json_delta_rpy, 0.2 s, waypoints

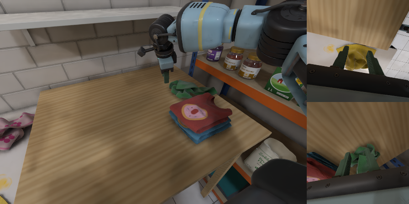R 666 -315 952, 17 -21 -96, 93 -29 23, 35. L 436 209 979, 1 0 -100, -100 -3 -1, 45. Base. Head -26 40. Camera 212 -37 1250, 69 -33 -64, -43 -90 0

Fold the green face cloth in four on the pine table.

{"right": {"position": {"x": -0.4, "y": -2.6, "z": -0.9}, "rotation": {"roll": -3.1, "pitch": -4.1, "yaw": -6.4}}, "left": {"position": {"x": 0.1, "y": 0.0, "z": 0.4}}, "base": {"forward": 0.0, "left": -0.1, "turn_left": 0.0}}
